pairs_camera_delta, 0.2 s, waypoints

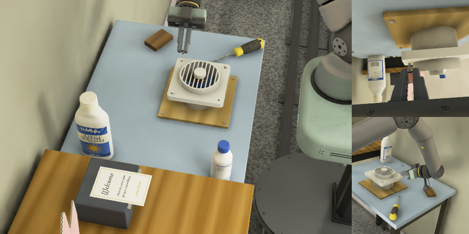R 21 -203 1592, -13 97 -22, 99 11 -9, 8. Camera 1932, 0 -64 -77

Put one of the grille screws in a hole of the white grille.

position x=-4 y=+15 z=-10 rotation rx=-14.8 ry=-9.3 rz=-9.9 grip=-8
